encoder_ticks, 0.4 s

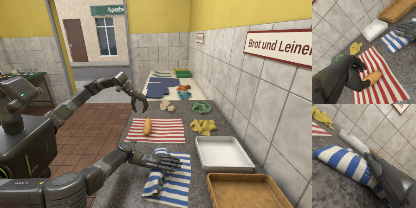R joints 107 10 -111 87 -150 73 -76, 670 6 -10, 47 -5 -88, 88 -9 47, 29, tips 54 104 74, 27 143 97, 4 153 102, -18 145 97, -40 123 86. L joints -44 121 79 98 90 -76 35, 549 301 183, 0 0 -100, -100 9 0, 32, tips 15 -23 124, 21 -70 125, 4 -70 125, -13 -71 122, -28 -73 110. Torso joints 171. Base. Camera 635 -550 604, 2 91 -41, 100 -3 -3
3268,2162,785,3035,336,2881,1182,29,54,104,74,27,143,97,4,153,102,-18,145,97,-40,123,86,1547,3419,2950,3167,3071,1179,2443,32,15,-23,124,21,-70,125,4,-70,125,-13,-71,122,-28,-73,110,171,0,0,2048

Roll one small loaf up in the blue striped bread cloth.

3261,2154,784,2986,337,2847,1165,29,55,104,74,27,143,97,4,154,102,-18,144,97,-40,123,85,1547,3420,2950,3167,3071,1179,2443,32,15,-23,124,21,-70,125,4,-70,125,-13,-71,122,-28,-73,110,170,0,0,2048
